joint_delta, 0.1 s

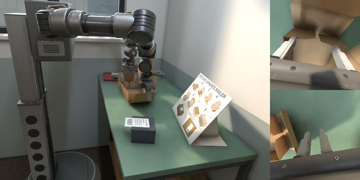R joints 95 29 -124 102 -49 -11 -23, 543 -208 956, 20 10 -97, 7 -99 -9, 21. L joints 87 20 -111 94 -68 -5 78, 510 162 934, 0 1 -100, 100 8 0, 86. Torso joints 857. Base. Camera 203 -1137 1407, 24 89 -38, 97 -24 6

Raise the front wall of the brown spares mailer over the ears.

R500499500497499503499500 L492498497486508501489501 B500500500
